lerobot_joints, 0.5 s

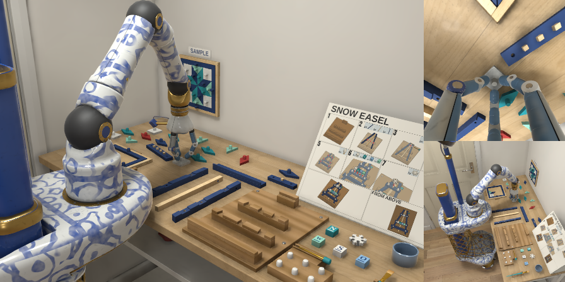R joints -15 42 7 101 -8 37 15, 506 168 32, 0 0 -100, 98 21 0, 22, tips 0 -19 146, 16 9 147, -17 10 146. Torso joints 533. Base. Camera -516 -963 696, 67 64 -37, 69 -72 0
{"j1.pos": -15.3, "j2.pos": 42.0, "j3.pos": 7.0, "j4.pos": 101.2, "j5.pos": -7.7, "j6.pos": 37.2, "j7.pos": 14.7, "grip.pos": 15, "thumb_x.pos": 0.0, "thumb_y.pos": -18.5, "thumb_z.pos": 146.4, "index_x.pos": 15.7, "index_y.pos": 9.0, "index_z.pos": 146.6, "middle_x.pos": -17.1, "middle_y.pos": 10.0, "middle_z.pos": 146.3, "t1.pos": 532.8, "forward.pos": 0.0, "left.pos": 0.0, "turn_left.pos": 0.0}

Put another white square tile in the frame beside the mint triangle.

{"j1.pos": -15.5, "j2.pos": 42.9, "j3.pos": 6.8, "j4.pos": 101.2, "j5.pos": -7.9, "j6.pos": 36.1, "j7.pos": 14.9, "grip.pos": 0, "thumb_x.pos": 0.0, "thumb_y.pos": -9.1, "thumb_z.pos": 146.5, "index_x.pos": 7.7, "index_y.pos": 4.4, "index_z.pos": 146.6, "middle_x.pos": -9.4, "middle_y.pos": 5.6, "middle_z.pos": 146.4, "t1.pos": 532.8, "forward.pos": 0.0, "left.pos": 0.0, "turn_left.pos": 0.0}
